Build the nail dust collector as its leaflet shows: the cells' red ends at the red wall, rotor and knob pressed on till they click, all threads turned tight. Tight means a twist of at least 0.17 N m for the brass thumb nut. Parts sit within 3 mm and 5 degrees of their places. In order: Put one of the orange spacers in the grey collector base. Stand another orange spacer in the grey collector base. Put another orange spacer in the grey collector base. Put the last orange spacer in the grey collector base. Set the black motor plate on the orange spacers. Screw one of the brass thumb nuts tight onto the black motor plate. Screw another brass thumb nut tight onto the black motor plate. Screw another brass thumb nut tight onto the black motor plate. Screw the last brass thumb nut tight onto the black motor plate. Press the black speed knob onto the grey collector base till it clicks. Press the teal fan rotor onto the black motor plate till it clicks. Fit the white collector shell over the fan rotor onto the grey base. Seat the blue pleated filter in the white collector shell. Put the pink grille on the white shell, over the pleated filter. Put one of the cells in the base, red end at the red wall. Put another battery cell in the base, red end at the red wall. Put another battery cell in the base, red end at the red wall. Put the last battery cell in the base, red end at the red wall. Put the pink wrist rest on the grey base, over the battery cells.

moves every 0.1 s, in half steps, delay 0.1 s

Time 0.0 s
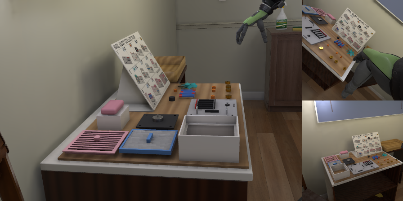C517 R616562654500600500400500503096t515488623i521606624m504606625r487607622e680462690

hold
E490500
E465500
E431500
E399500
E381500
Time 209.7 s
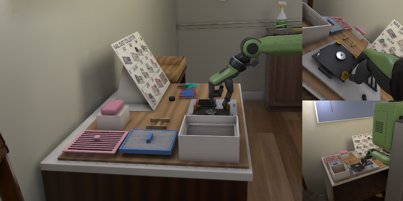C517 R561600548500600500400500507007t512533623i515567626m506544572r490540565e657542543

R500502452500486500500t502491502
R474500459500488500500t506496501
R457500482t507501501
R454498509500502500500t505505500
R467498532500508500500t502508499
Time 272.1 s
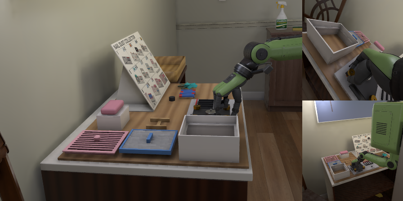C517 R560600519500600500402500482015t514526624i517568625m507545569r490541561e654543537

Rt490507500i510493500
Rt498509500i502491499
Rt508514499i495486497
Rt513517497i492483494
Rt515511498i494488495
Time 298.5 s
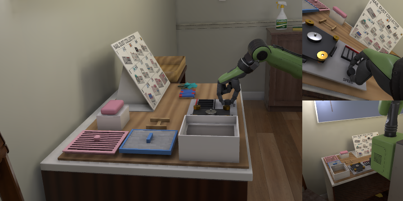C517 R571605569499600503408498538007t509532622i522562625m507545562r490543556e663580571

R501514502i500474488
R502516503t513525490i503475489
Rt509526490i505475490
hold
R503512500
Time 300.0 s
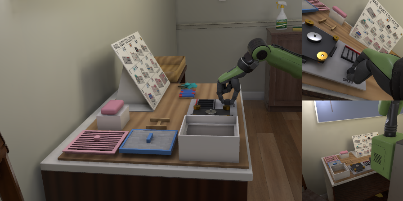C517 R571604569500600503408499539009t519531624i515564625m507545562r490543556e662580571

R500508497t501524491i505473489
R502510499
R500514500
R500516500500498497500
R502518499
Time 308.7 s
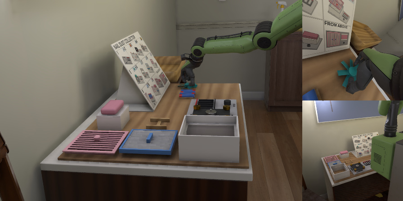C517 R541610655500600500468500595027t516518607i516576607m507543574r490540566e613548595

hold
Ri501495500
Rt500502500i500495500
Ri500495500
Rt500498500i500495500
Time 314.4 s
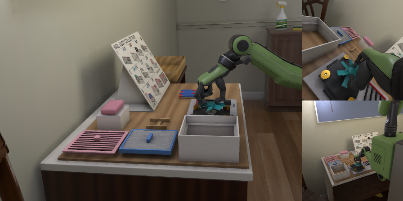C517 R549596535500600500400500492014t516526607i517565608m507545563r490543556e637582538

R500506500
R502506499
R500508500
R500510500
R500508500
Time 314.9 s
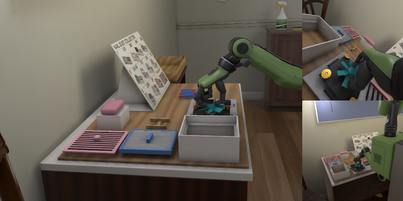C517 R549598534500600500400500492014t516526607i517565608m507545563r490543556e638582538

R500506500
hold
hold
R501504502
R501510502500502500500
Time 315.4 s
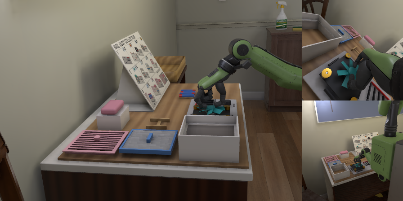C517 R549599534500600500400500492014t516526607i517565608m507545563r490543556e638582538

R502514503
R504518502
R505522504
R505522504
R505524504
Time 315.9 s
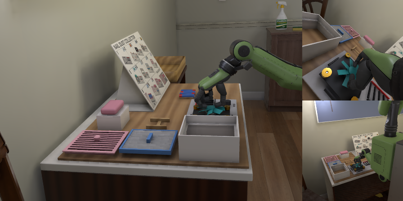C517 R549600535498600500400498493014t516527606i517566607m507545563r490543556e639582539

R505526504
Rt501504499
hold
R501518502
R500510500
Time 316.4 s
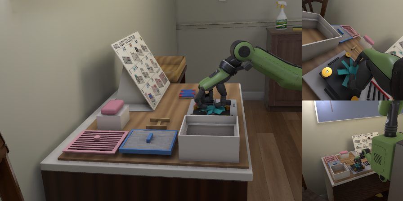C517 R549600535498600500400498493014t517527606i517567607m507545563r490543556e640582539

R497504500
R497500500
R497498500500500500500
hold
hold
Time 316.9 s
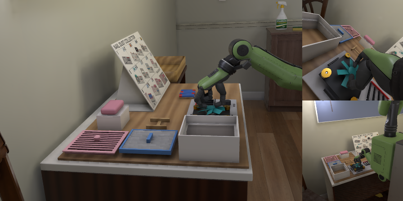C517 R549599535499600500400499493015t517526607i517565608m507545563r490543556e639582539

R500506500
R503510500
R504516502
R505520504
R507524503
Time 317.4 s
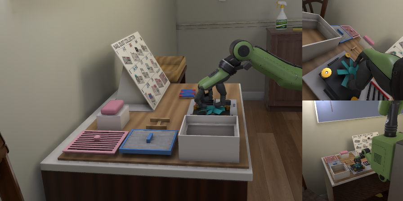C517 R549599535498600500400498493015t517526606i517566608m507545563r490543556e639582539

R507528503
R508530504499502496500
R508530504
hold
R505528504
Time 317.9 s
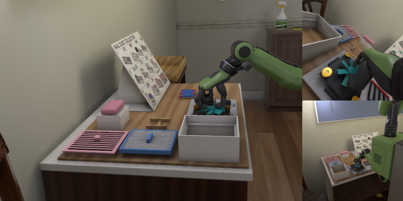C517 R549600535498600500400498494014t517527605i517567607m507545563r490543556e640582539

R504520502
R500512500500498497500
R497504500500498497500
R496496498
hold
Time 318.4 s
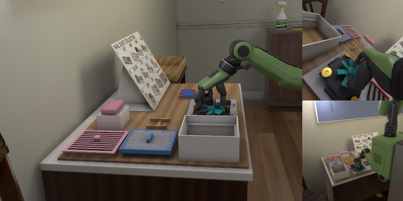C517 R549600535499600500400499493015t518526607i517566608m507545563r490543556e639582539

hold
R499498498
hold
Rt500504498i501495498
Rt500501499i500498499
Rt500499500i500501500
Rt500498500i500502500
Rt500496500i500504500
Rt499495500i499505500
Rt499496499i499507499m500499505r500498504
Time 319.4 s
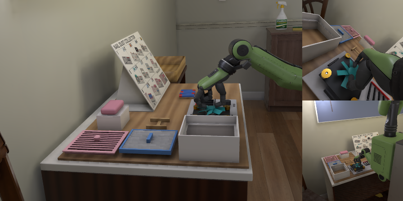C517 R548599534499600499400499493017t517524607i517566608m507545563r490543556e638582538

Rm500500506r500499505
Rm500500506r500499506
Rt500501500m500500505r500499506
R500498500m500499505
R500486500r500499503
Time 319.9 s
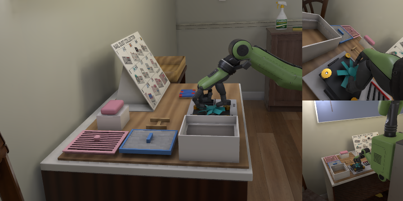C517 R548599534499600499400499493025t516520606i516574607m507545570r490541563e638582538

R500472500500498500500
R500462500
R500462500
R500476500
hold
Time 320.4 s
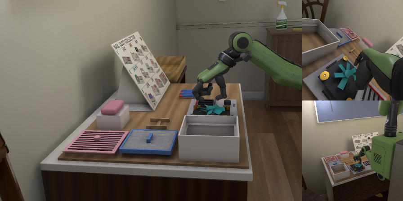C517 R549592535499600500400499492024t516520607i516574607m507544574r490540566e635581538

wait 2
Rt500499501i500501502m499500501
Rt501495508i500507511m499501512
Rt502485516i501519517m498514535
Rt500475515i505526513m499537546
Rt499475508i507521505m501557536
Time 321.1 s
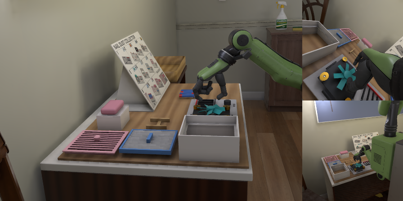C517 R548591535500600500400500492036t518514616i516584620m505545590r490540566e635581538

Ri506510500m502546516
Rt498492499i503503500m502527502
Ri501501500
Rm500504499
R500496500
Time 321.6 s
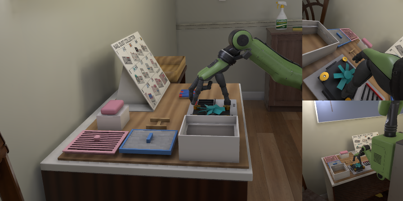C517 R548591535500600500400500492096t515488623i524605625m507605626r490540566e635581538

R500486500e500486500
R500470500e502470499
R500456500e500458500
R502448499e496456501
R500450500e497456500
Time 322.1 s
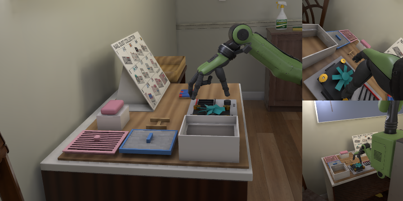C517 R549585535500600500400500492096t515488623i524606624m506607625r490540566e634576538

R500454500e497456500
R500460500e500458500
R500458500e500458500
R500458500e500458500
R500458500e500458500
